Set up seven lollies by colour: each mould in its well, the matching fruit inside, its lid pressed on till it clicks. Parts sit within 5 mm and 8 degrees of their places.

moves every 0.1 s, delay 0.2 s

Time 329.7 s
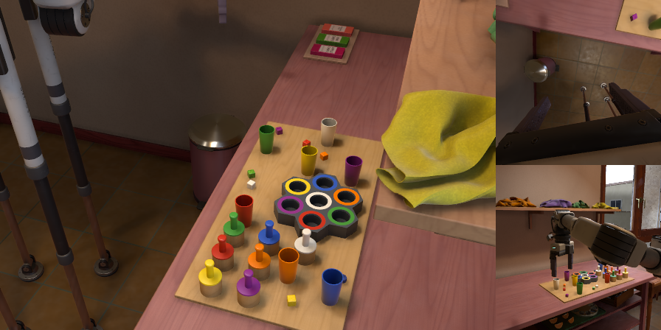C538 R481658620499600500507500400110e405611666

hold
B503498495
B512492484
B523484468
B534476452
B542470440
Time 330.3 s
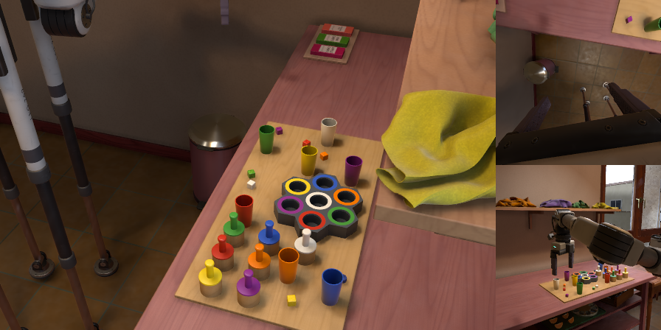C538 R489657607499600500501500400110e413611660

B547465432
B549463429
B548464431
B544468437
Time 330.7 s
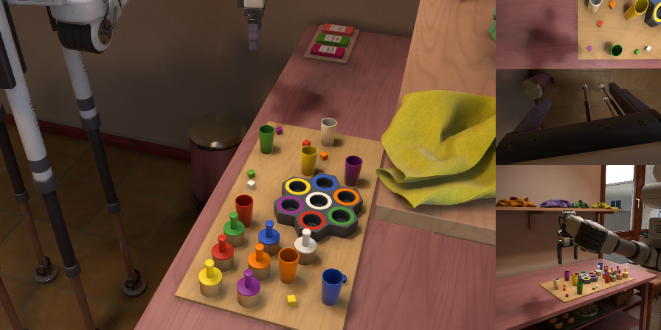C538 R511658561499600500482500402110e445611630

B536473446
B527480459
B516488476
hold
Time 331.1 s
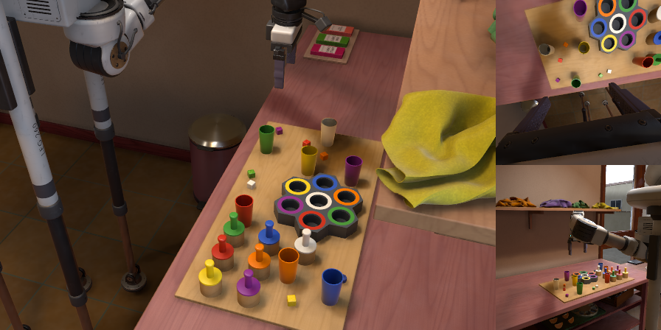C538 R521658524499600501468500405110e468611599

hold
hold
hold
hold
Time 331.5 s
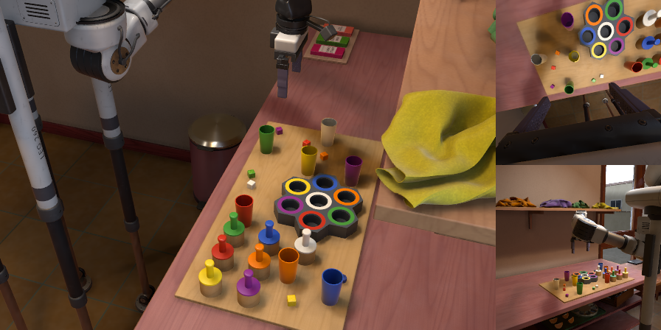C538 R521657524499600500468500405110e469611596

hold
hold
R498504503500500500460
R496510507500500500460
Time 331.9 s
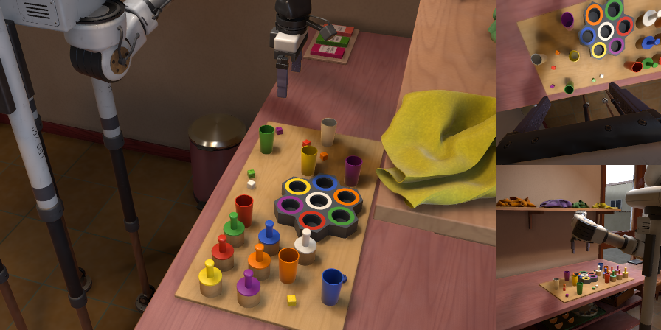C538 R521657524499600500468500405110e469611596

R493522513500500500460
R490533517500500500460
R488541519500500500460
R488543520500500500474
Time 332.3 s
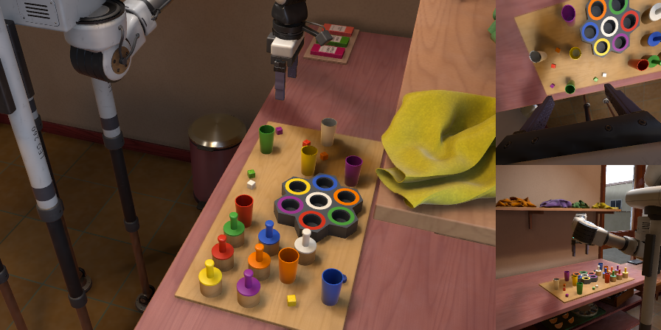C538 R518668529499600500468500405073e466615600

R488545521
R488545521
R489543519
R490539516501500499500
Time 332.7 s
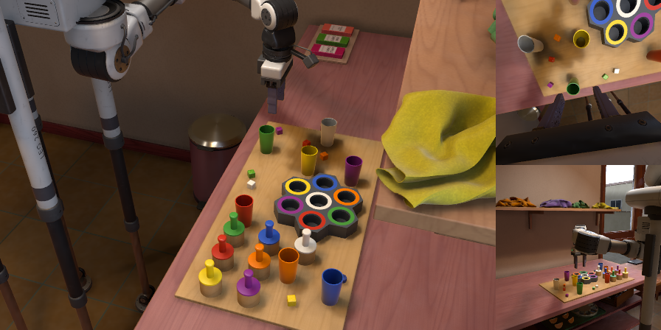C538 R513686537499600500467500406054e458625607

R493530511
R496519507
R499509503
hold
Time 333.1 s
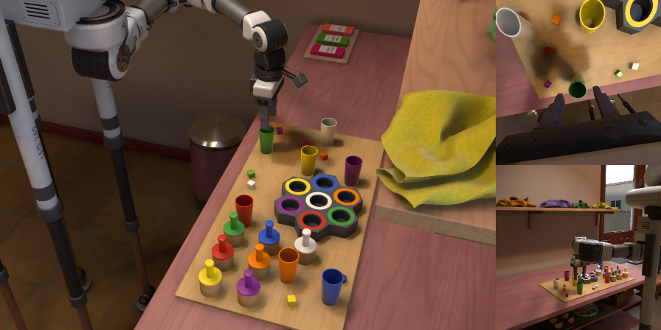C538 R510697541500600500467500406054e453632611

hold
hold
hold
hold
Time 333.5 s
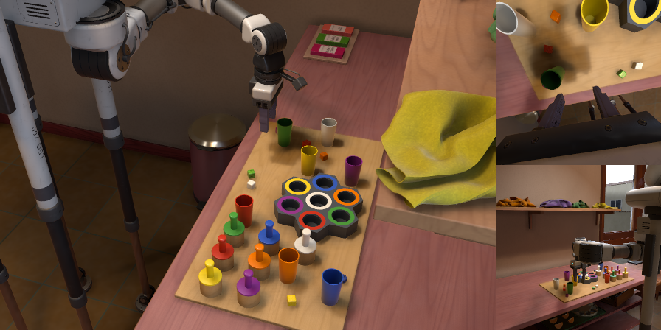C538 R510697541500600501467501405054e453632611

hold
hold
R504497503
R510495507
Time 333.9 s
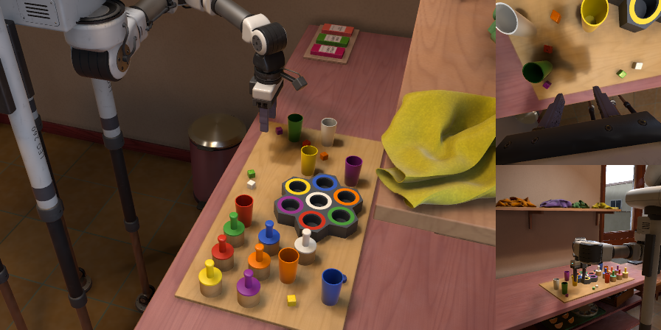C538 R510697541500600501467501405054e453632611

R521497515
R530500522
R535503525
R534505523500500500500
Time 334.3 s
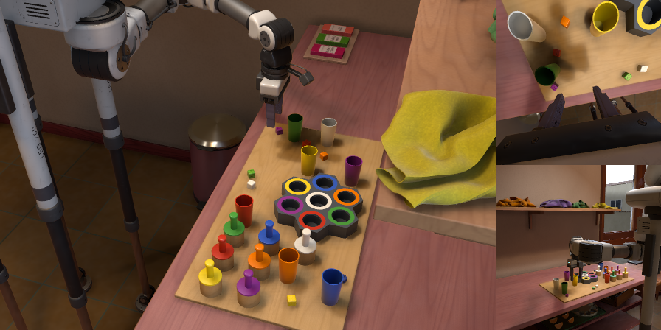C538 R520696548500600500467500405054e454632610

R526507517
R516507511
R507504505
R502501502500500500500
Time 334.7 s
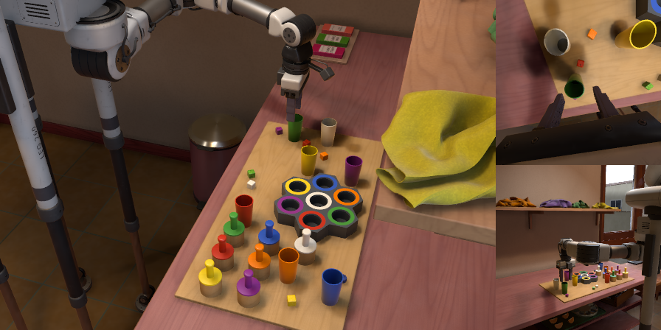C538 R529699554499600500467500405054e458634609

hold
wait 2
R499506500
R499512501500500500497
R499517501
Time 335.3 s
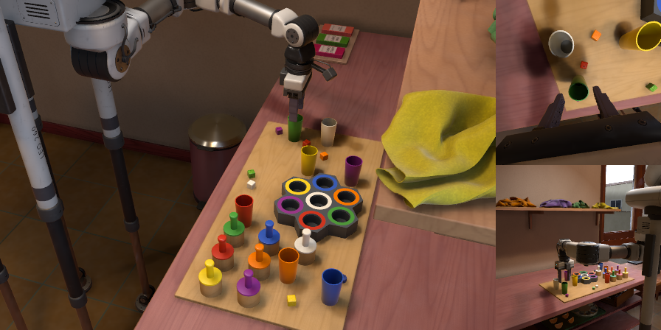C538 R530700555500600500467500405054e458634609

R500518500
R500516500
R500511500
R500505500500500500497
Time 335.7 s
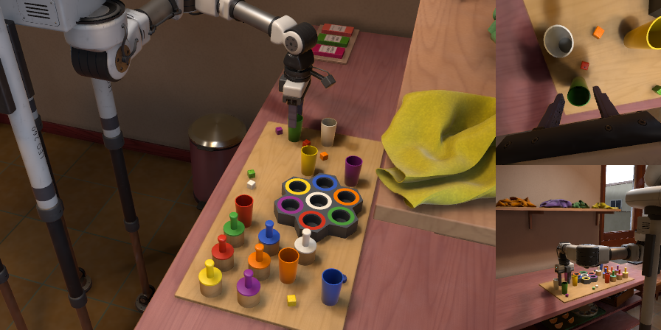C538 R529706555499600500467500406052e458637609

hold
R500500500500500500497
hold
R500500500500500500497
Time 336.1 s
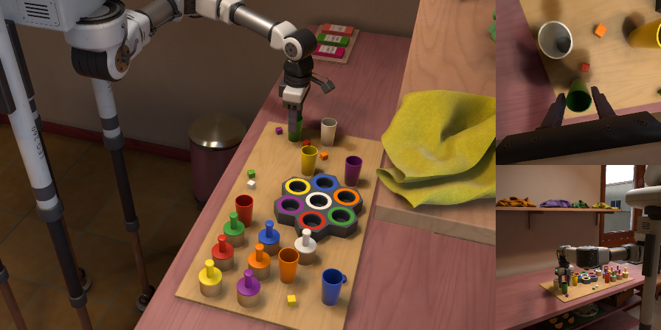C538 R529708555499600500467500406045e458638609

hold
R500500500500500500497
hold
R500500500500500500497
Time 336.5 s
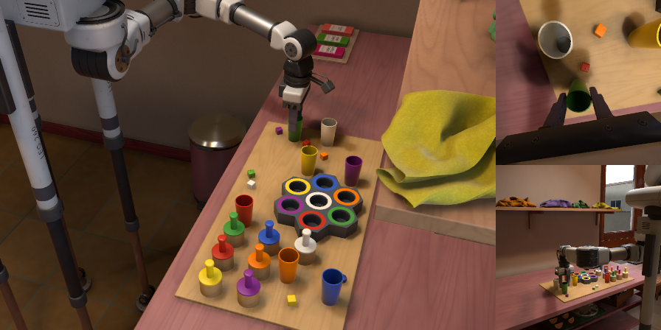C538 R529708555499600500467500406040e458638609

hold
R500500500500500500497
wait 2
R500492499
R501482497
R502468490
R504460481
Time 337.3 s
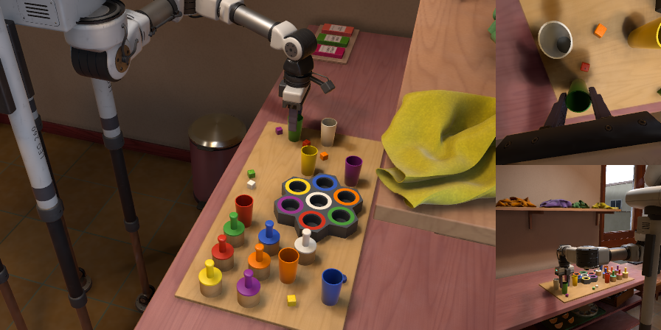C538 R529706554499600500467500405039e458636609

R508461467
R511468456
R512478448
R513486446
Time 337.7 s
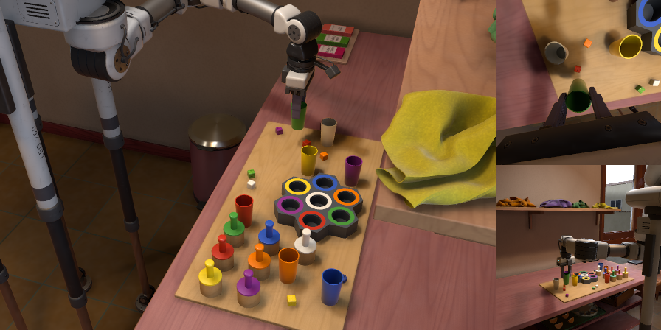C538 R532691545500600500467500405039e466628603

R513492444
R513496443
R513500443
R514502444
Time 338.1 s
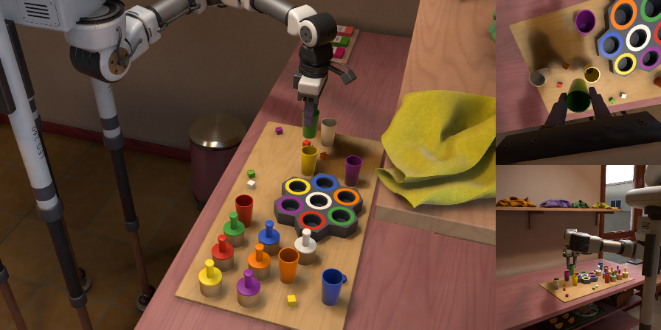C538 R537686523499600501467501405039e482626590

R514504444
R513505444
R513507444
R513509444
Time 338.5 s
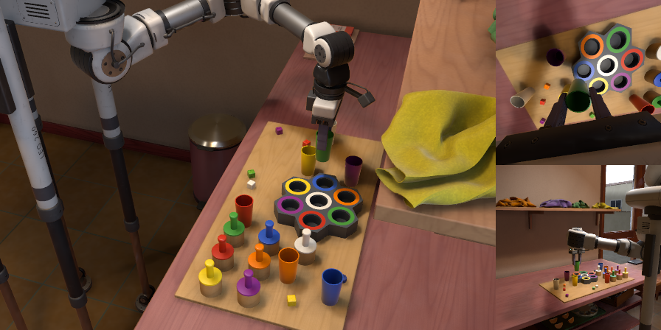C538 R542687499499600501467501405039e495626573

R512514447
R511518453
R507519468
R504517483
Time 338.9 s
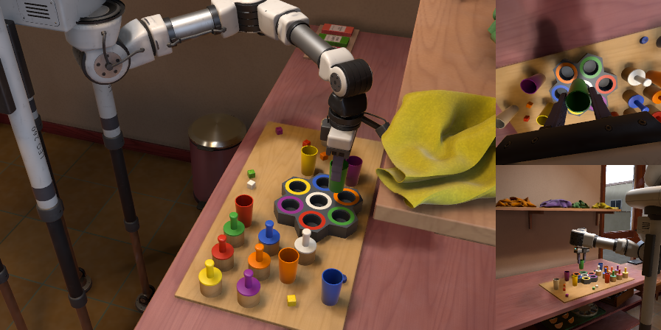C538 R547691477499600501467501405039e504629553

R502512495
R501508499499500500500
hold
hold
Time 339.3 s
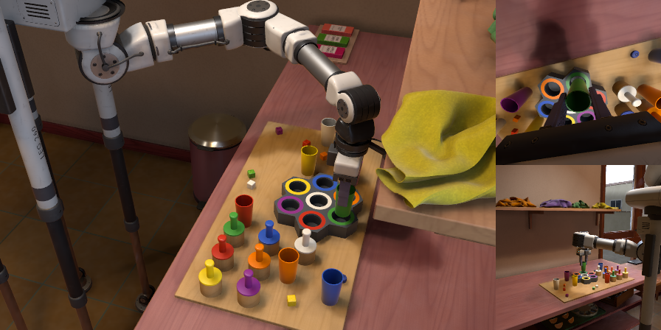C538 R549697471499600501467501405039e506633549

R500500500
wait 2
R499504502
R499509503
R499515503
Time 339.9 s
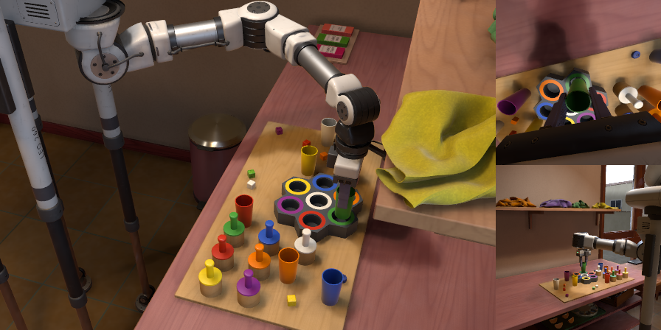C538 R549698470499600500467500405039e506633549

R500518501500500499500
R500516500
R500511500500500500514
R500505500
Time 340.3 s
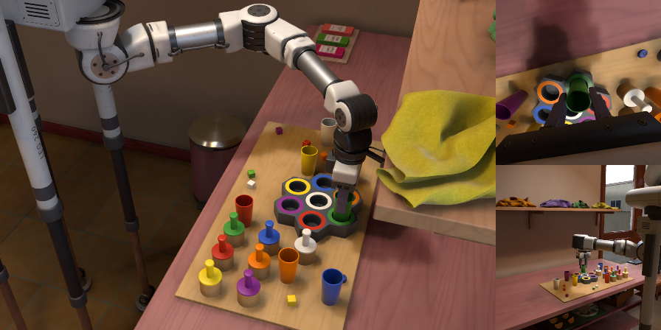C538 R549704471500600500467500405039e506636550

hold
hold
hold
hold
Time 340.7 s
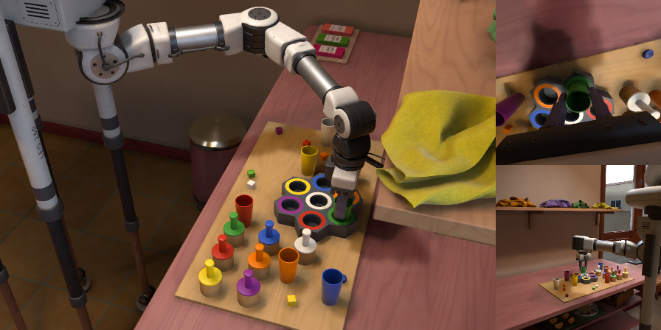C538 R549706471500600500467500405053e506637550

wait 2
R500492499
R499483498
R495469495
R490460490
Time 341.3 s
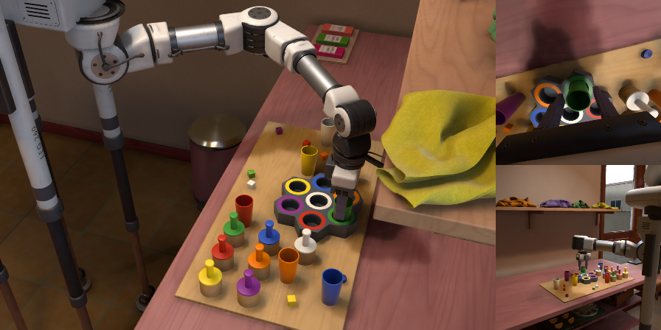C538 R548702471500600500467500405053e506635550

R482462479
R475474470
R469491462
R466503459
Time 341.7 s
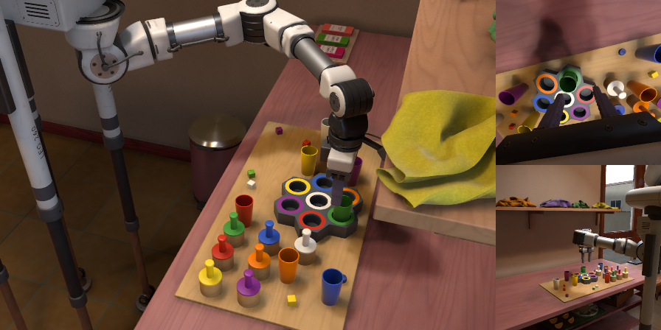C538 R542689463500600500467500405053e506628546

R464511458
R464513458
R466515460
R469516463
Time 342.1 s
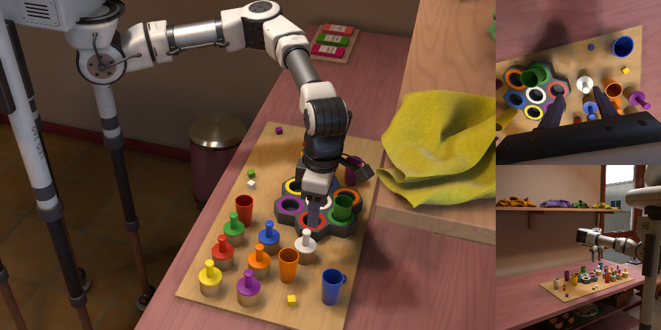C538 R528692447500600501468501405053e507628534

R477515473
R486513484
R495507494
R499502498
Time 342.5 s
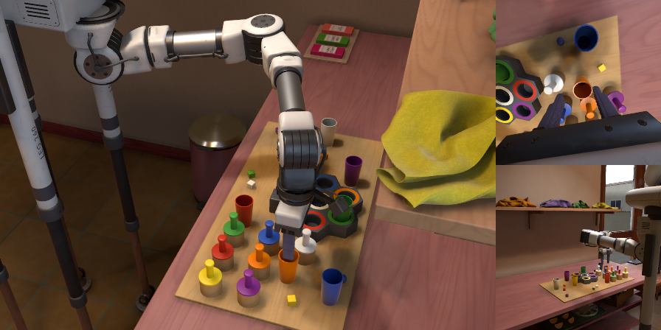C538 R517699435500600501467501405053e508631525

hold
R500500500
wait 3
R499506500
R499512501500500500497
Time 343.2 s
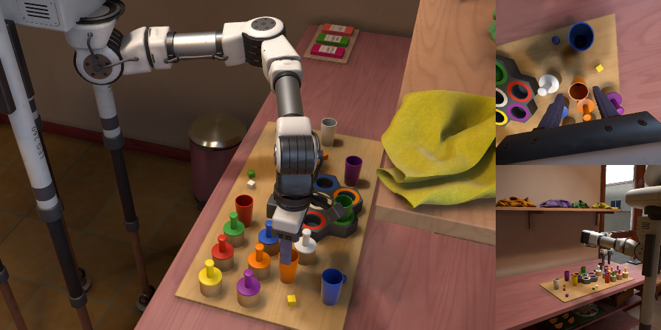C538 R517699435500600500467500405053e508631524

R499518501
R500520501
R500517500
R500511500
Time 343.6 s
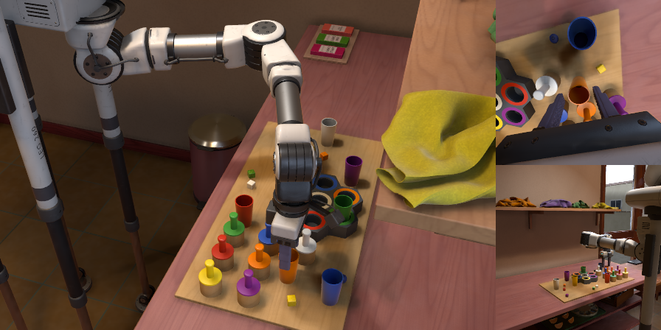C538 R517705435500600501467500405053e508635524

R500506500
R500502500500500500497
hold
R500500500500500500497
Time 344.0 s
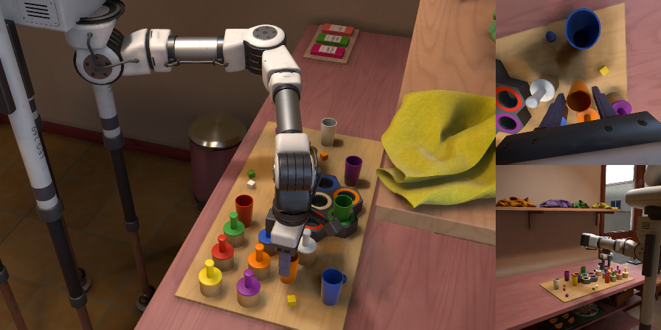C538 R517708435500600501467500405047e508636524

R500500500
R500500500500500500497
hold
R500500500500500500497
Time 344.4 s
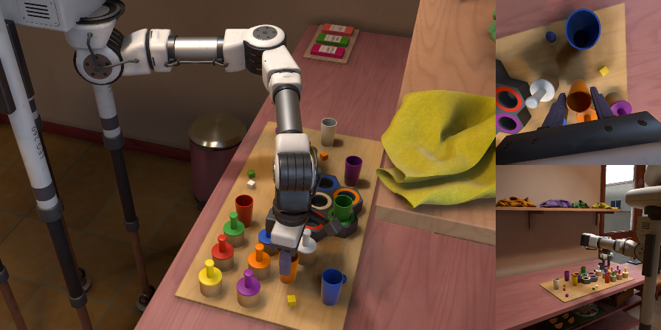C538 R517708435500600501467500405041e508636524

hold
R500500500500500500497
hold
R500498500500500500497
R500491500
R500482501
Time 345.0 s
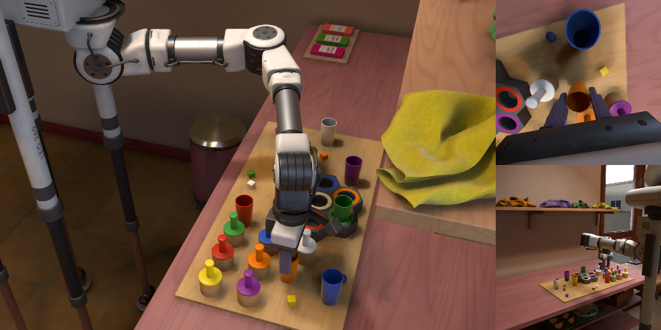C538 R517708435500600501467500405039e508636524

R502466503
R505453507
R511449516e498480515
R517454526e497482524
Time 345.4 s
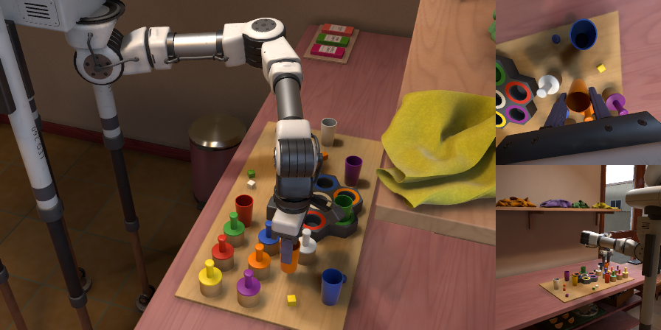C538 R518695436500600500467500405039e508630526

R525468536
R530483543
R534494547
R534498548
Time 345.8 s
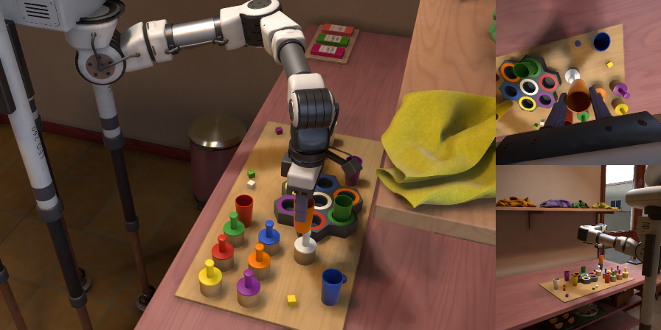C538 R527681450500600500468500405039e506624538

R534500549
R534501549
R534505548
R533511546
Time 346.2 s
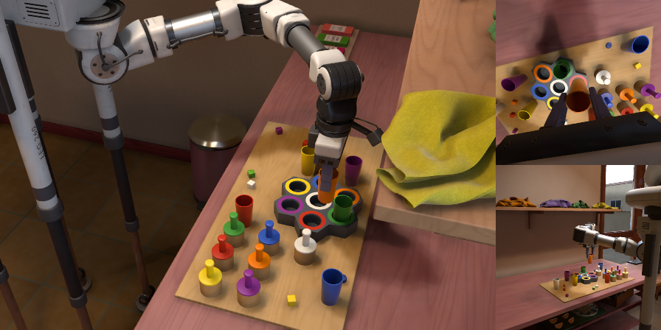C538 R541681470500600500467500405039e504625552

R527524539
R520535529
R511534515
R505526506
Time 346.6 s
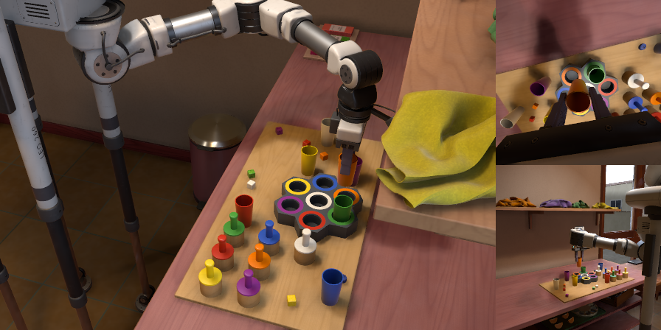C538 R553690485499600500467500405039e502630560

R501515501
R500509500
hold
hold
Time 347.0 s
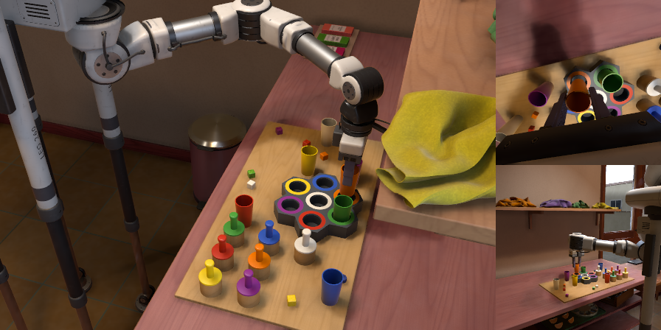C538 R554698487500600500467500405039e502634561

hold
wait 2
R500504500
R500509500
R500516500
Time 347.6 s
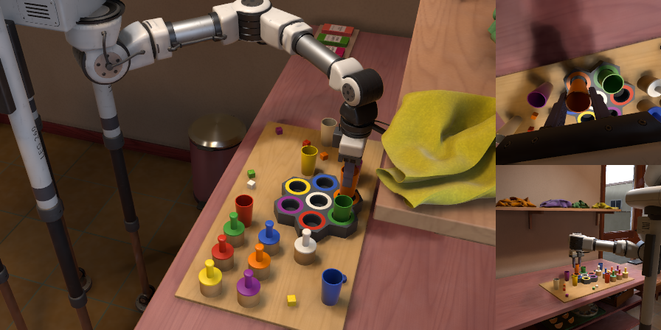C538 R554698487500600500467500405039e502634561

R500519500
R500516500
R500511500500500500514
hold
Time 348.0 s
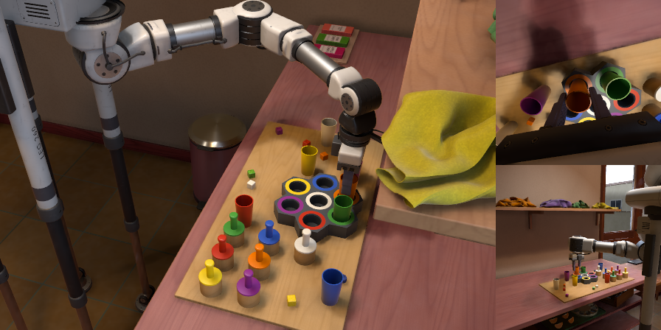C538 R554705487500600500467500405039e502637560

R500502500
hold
hold
hold
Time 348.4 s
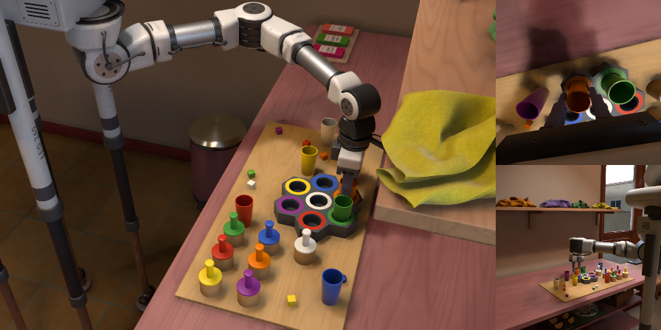C538 R554706487500600500467500405052e502638560

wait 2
R500493500
R500484501
R501471506
R503464512
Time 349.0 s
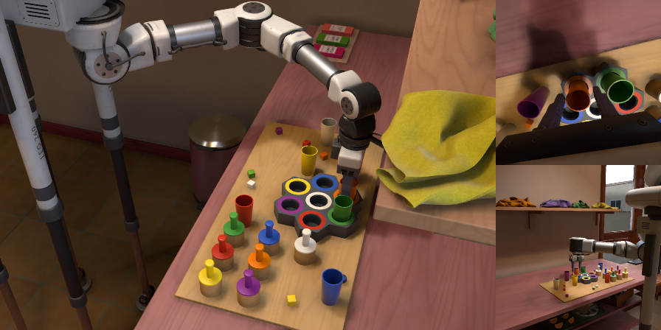C538 R554702487500600500467500405053e502637561

R507471523
R510486532
R512504539
R512514540
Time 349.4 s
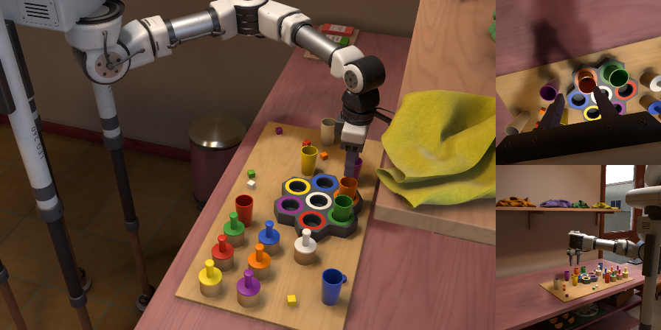C538 R557692497500600500468500405053e500631566

R510517531
R506514519
R503507508
hold
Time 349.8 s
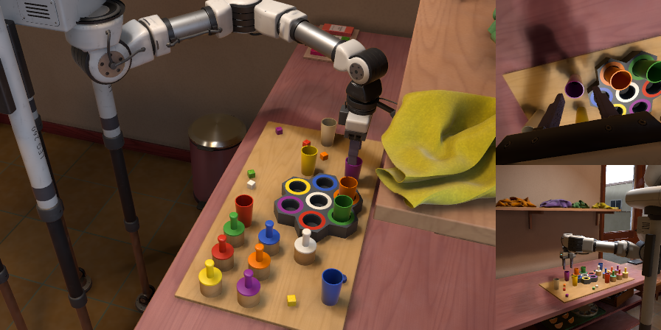C538 R560698508499600500467500405053e497634572

R500500500
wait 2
R500506501
R500512501500500500497
R500518501
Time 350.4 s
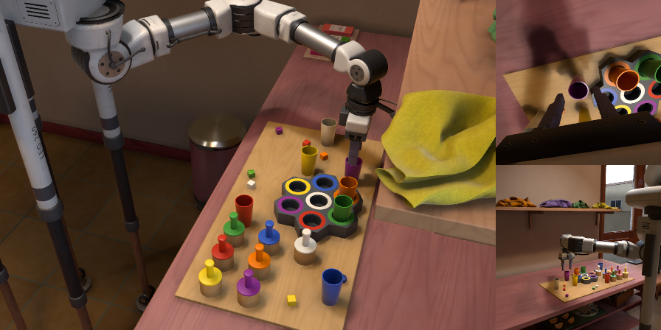C538 R561699509500600500467500405053e497635572

R500519500
R500516500
R500511500
R500506500500500500497
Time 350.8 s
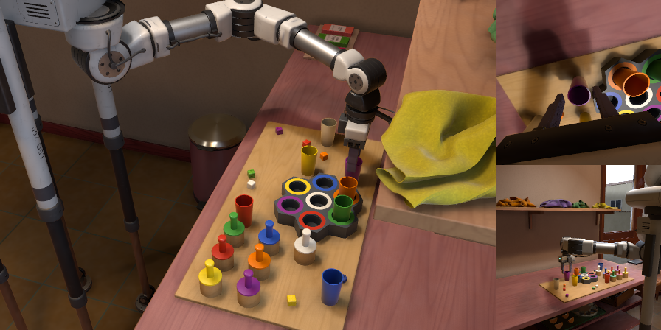C538 R561706509500600500467500405050e497638572

hold
R501500500500500500497
hold
R500500500500500500497
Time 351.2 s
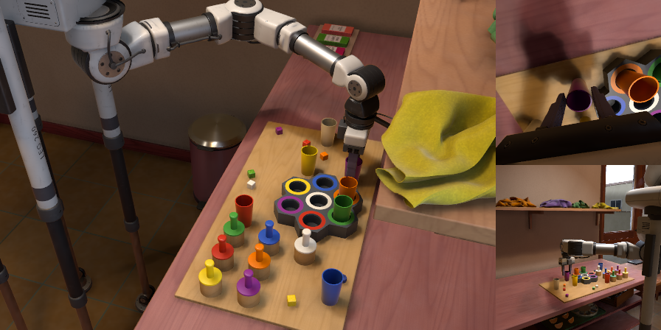C538 R561708509500600500467500405044e497639572

hold
R500500500500500500497
hold
R500500500500500500497
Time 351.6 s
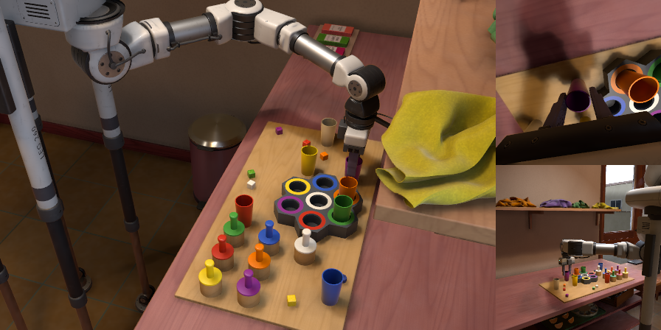C538 R561708509500600500467500405040e497639572

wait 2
R500500501500500500497
hold
R500500500
hold
R500496500
